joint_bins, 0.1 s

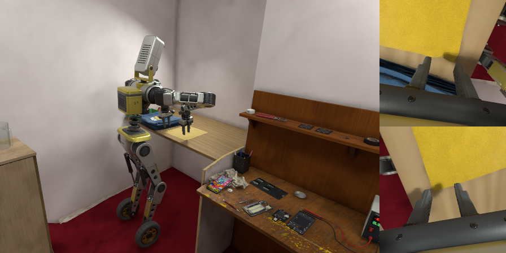R joints 96 50 -122 135 62 -62 -6, 323 -155 891, 17 11 -98, 98 11 18, 40. L joints 89 24 -114 131 63 -77 29, 292 66 890, 18 1 -98, -98 -11 -18, 40. Torso joints 445. Base. Camera -720 -1420 1492, 61 72 -32, 77 -63 6

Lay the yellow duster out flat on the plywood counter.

131 124 131 119 141 128 118 93 130 132 131 123 135 131 119 92 128 128 128 128
